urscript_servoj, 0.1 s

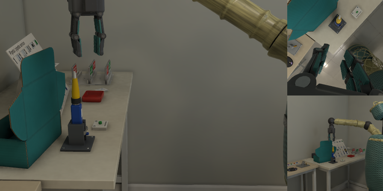R joints 121 21 82 88 119 94 -56, 722 51 319, 0 0 -100, -85 -53 0, 42. Torso joints 517. Camera 436 925 485, 15 -94 -31, -99 -16 1
servoj([2.1115, 0.3639, 1.4292, 1.5386, 2.0695, 1.6442, -0.9714])
rq_move(159)
set_torso([0.517])

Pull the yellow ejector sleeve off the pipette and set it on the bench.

servoj([2.1040, 0.3941, 1.3892, 1.4844, 2.0531, 1.6451, -0.9256])
